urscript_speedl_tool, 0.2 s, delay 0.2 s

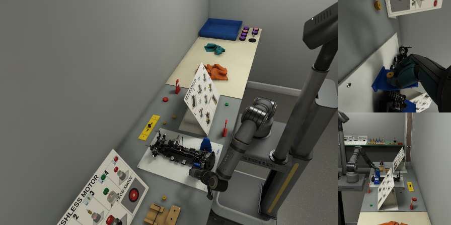R 78 1016 621, 13 81 58, -91 -14 39, 4, tips 12 28 104, 13 52 104, 5 36 56. Base. Camera 1066, -4 68 73, 100 6 0

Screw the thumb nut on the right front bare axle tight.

speedl(in_tool([0.003, -0.003, 0.000, -0.05, -0.02, 0.00]), a=5)
rq_move(255)
set_thumb([-0.014, -0.076, 0.035])
set_index([-0.011, 0.065, 0.030])
set_middle([0.000, 0.000, 0.005])
set_base([0.000, 0.000, 0.00])
